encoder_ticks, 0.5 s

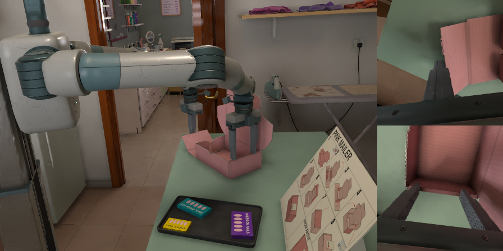R joints 91 19 -113 75 98 -68 -52, 697 -114 88, 0 0 -100, 96 28 0, 86. L joints 78 42 -98 99 79 -76 75, 596 244 48, 0 0 -100, 27 -96 0, 0. Torso joints 795. Base. Camera 228 -1166 610, 23 92 -33, 96 -26 -6
3088,2264,757,2898,3161,1272,1451,86,2941,2529,928,3176,2944,1188,2899,0,795,0,0,2048

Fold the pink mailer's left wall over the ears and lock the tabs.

3077,2260,755,2886,3157,1281,1446,86,2997,2456,953,3158,2997,1128,2940,0,794,0,0,2048
